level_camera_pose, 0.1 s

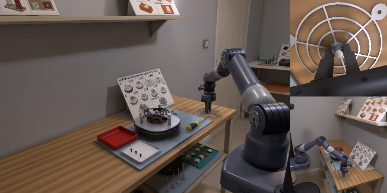R 400 553 1310, 0 100 1, 71 -1 70, 21. Base. Camera 571, -2 31 95, 100 5 0
R600638577500600501571499570021 B500500500

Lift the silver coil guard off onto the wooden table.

R600638577500600501571499570029
